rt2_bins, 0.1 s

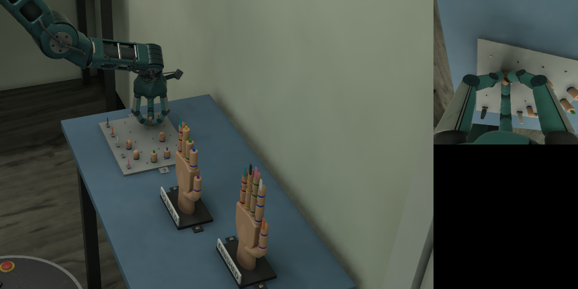R 353 363 28, 0 0 -100, 35 -94 0, 9, tips 0 -13 151, 11 6 151, -11 7 151. Base. Camera 905 -1133 1088, -19 79 -58, 96 27 5

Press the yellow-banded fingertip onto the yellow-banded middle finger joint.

0 128 128 131 128 128 128 175 128 128 129 128 128 129 128 128 129 128 128 128
